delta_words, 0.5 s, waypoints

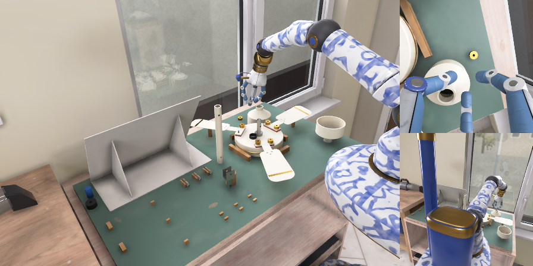R 185 599 1240, -22 97 10, 20 -5 98, 34, tips 0 -25 146, 21 13 146, -22 13 146. Base. Camera 733, -4 52 85, 100 8 0

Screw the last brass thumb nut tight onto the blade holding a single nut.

R left 54 down 50 away 27 tipaway 6 ccw 16 tipleft 3 open 3t500498500i501500500m500500500 B500500500
